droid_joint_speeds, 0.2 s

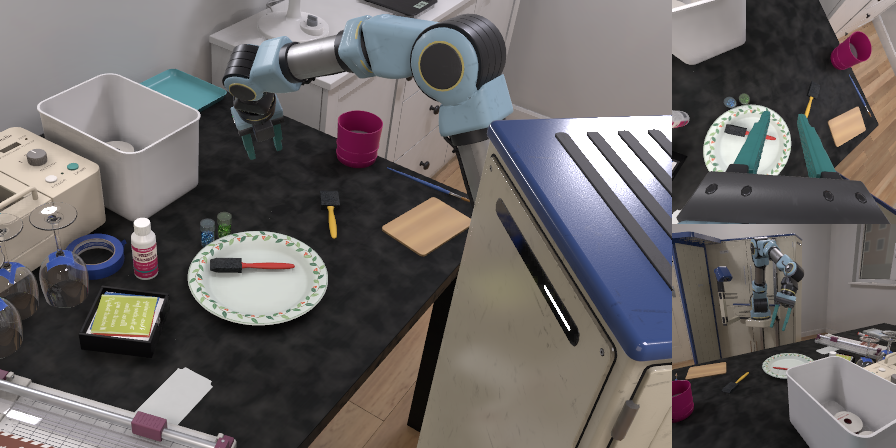R joints 62 26 18 93 -42 56 -125, 471 -648 241, -18 -45 -87, -96 -12 26, 40. Torso joints 574. Camera 640 564 1032, -20 -76 -62, -98 19 8

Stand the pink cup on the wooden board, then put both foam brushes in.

[0.50, 0.23, 0.05, -0.41, 0.37, -0.04, -0.60, 0.50, -0.001]
